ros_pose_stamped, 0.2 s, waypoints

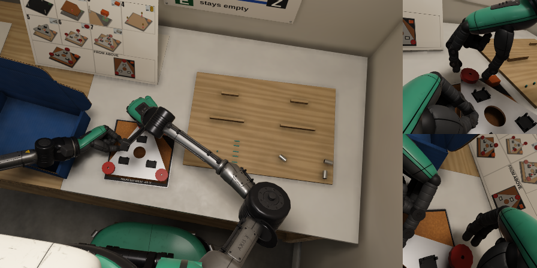R 486 -13 61, 0 -2 -100, 69 73 -1, 42, tips 15 18 125, 24 75 126, 7 75 126, -10 41 65, -21 39 59. L 401 36 43, -19 -77 -61, -97 24 -1, 0, tips 16 -50 122, 17 -56 127, 6 -45 63, -10 -43 56, -22 -42 51. Base. Camera 124 -239 1146, 30 4 -95, 12 -99 0
right_pose: {position: {x: 0.4855, y: -0.0128, z: 0.0608}, orientation: {x: 0.369, y: 0.930, z: -0.008, w: 0.003}}
right_gripper: {position: 0.0415}
right_thumb: {thumb_x: 0.0148, thumb_y: 0.0184, thumb_z: 0.1248}
right_index: {index_x: 0.0239, index_y: 0.0747, index_z: 0.1255}
right_middle: {middle_x: 0.0066, middle_y: 0.0753, middle_z: 0.1256}
right_ring: {ring_x: -0.0097, ring_y: 0.0406, ring_z: 0.0652}
right_little: {little_x: -0.0210, little_y: 0.0394, little_z: 0.0588}
left_pose: {position: {x: 0.4011, y: 0.0365, z: 0.0429}, orientation: {x: 0.552, y: -0.708, z: 0.274, w: 0.345}}
left_gripper: {position: 0.0000}
left_thumb: {thumb_x: 0.0156, thumb_y: -0.0499, thumb_z: 0.1218}
left_index: {index_x: 0.0173, index_y: -0.0562, index_z: 0.1268}
left_middle: {middle_x: 0.0063, middle_y: -0.0449, middle_z: 0.0626}
left_ring: {ring_x: -0.0103, ring_y: -0.0429, ring_z: 0.0558}
left_little: {little_x: -0.0219, little_y: -0.0415, little_z: 0.0507}
base: {forward: 0.0000, left: 0.0000, turn_left: 0.000}

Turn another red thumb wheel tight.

right_pose: {position: {x: 0.4878, y: -0.0125, z: 0.0600}, orientation: {x: 0.189, y: 0.982, z: -0.004, w: 0.000}}
right_gripper: {position: 0.0412}
right_thumb: {thumb_x: 0.0144, thumb_y: 0.0183, thumb_z: 0.1248}
right_index: {index_x: 0.0239, index_y: 0.0744, index_z: 0.1255}
right_middle: {middle_x: 0.0066, middle_y: 0.0753, middle_z: 0.1255}
right_ring: {ring_x: -0.0097, ring_y: 0.0406, ring_z: 0.0662}
right_little: {little_x: -0.0211, little_y: 0.0395, little_z: 0.0592}
left_pose: {position: {x: 0.3994, y: 0.0386, z: 0.0313}, orientation: {x: 0.557, y: -0.708, z: 0.265, w: 0.345}}
left_thumb: {thumb_x: 0.0206, thumb_y: -0.0836, thumb_z: 0.0996}
left_index: {index_x: 0.0263, index_y: -0.0088, index_z: 0.0957}
left_middle: {middle_x: 0.0063, middle_y: -0.0450, middle_z: 0.0624}
left_ring: {ring_x: -0.0104, ring_y: -0.0430, ring_z: 0.0555}
left_little: {little_x: -0.0215, little_y: -0.0416, little_z: 0.0508}
base: {forward: 0.0000, left: -0.0002, turn_left: 0.000}
